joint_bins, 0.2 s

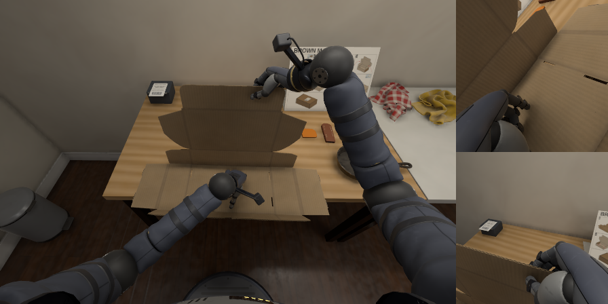R joints 47 24 -27 108 45 -85 57, 585 -72 1123, 2 57 -82, 100 -3 1, 0, tips 18 52 118, 21 64 125, 4 63 125, -12 63 122, -27 63 110. L joints 17 8 -50 97 2 -72 29, 456 -36 796, -4 2 -100, -91 40 4, 70, tips 15 12 123, 15 -103 125, 6 -44 74, -10 -40 66, -22 -40 59. Torso joints 759. Base. Head 0 52. Camera 125 0 1463, 62 0 -79, 0 -100 0

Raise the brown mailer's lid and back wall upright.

126 129 128 130 128 128 129 0 128 128 128 128 128 128 128 128 128 128 128 128 128 128 128 128 128 128 128 128 128 128 148 128 128 128 128 128 128 128 128 128 128 128 128 128 128 128 128 128 128 128 128 128
